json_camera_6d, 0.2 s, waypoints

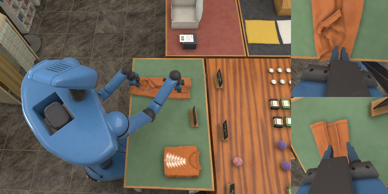R 252 -68 1769, 25 32 91, -2 94 -33, 45. L -57 -95 1852, 34 41 85, -17 91 -37, 11. Base. Camera 1699, -5 -43 -90
{"right": {"position": [0.252, -0.068, 1.769], "rotation": [0.968, -0.069, -0.243, -0.016, 0.944, -0.330], "gripper": 0.045}, "left": {"position": [-0.057, -0.095, 1.852], "rotation": [0.926, 0.021, -0.376, -0.171, 0.913, -0.371], "gripper": 0.011}, "base": [0.000, 0.000, 0.000]}

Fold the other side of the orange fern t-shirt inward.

{"right": {"position": [0.252, -0.068, 1.770], "rotation": [0.968, -0.069, -0.243, -0.016, 0.944, -0.330], "gripper": 0.045}, "left": {"position": [-0.059, -0.088, 1.870], "rotation": [0.953, -0.014, -0.303, -0.108, 0.918, -0.382], "gripper": 0.013}, "base": [0.000, 0.000, 0.000]}
